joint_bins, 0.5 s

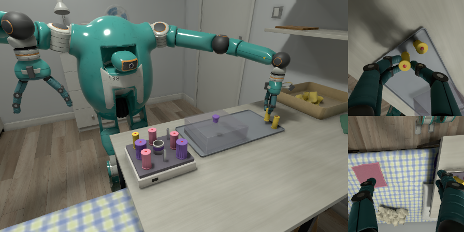R joints 83 88 -65 119 103 -90 -40, 377 -310 1034, 0 0 -100, 0 100 0, 126, tips 0 -75 146, 12 74 147, -12 74 147. L joints 62 69 -55 40 -92 83 -55, 494 608 883, 1 0 -100, 79 -62 1, 16, tips 0 16 145, 12 -17 146, -12 -16 147. Torso joints 487. Base. Camera 1099 -186 1310, -80 38 -46, 43 91 0

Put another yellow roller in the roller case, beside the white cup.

128 128 128 128 128 128 128 255 128 128 128 128 128 128 128 128 128 152 149 131 172 129 161 162 2 128 128 128 128 129 128 128 129 128 128 128 128 128
